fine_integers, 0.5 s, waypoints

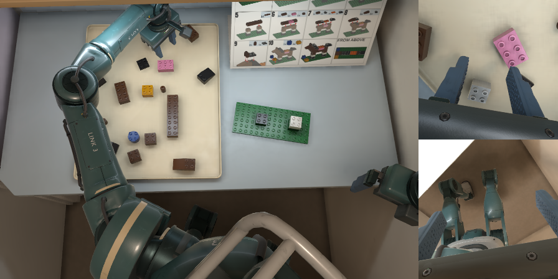R 316 -169 376, 0 0 -100, 0 -100 0, 110. L 549 449 68, 0 -4 -100, -97 25 -1, 48. Base. Camera 112 84 1028, 24 12 -96, 45 -89 0
31581,-16926,37624,31412,4,11,11000,54928,44875,6800,19046,-24633,452,4751,0,0,0

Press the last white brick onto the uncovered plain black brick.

31586,-16949,37588,31414,-2,0,11000,56199,51329,6617,18695,-25283,113,4751,1,0,0
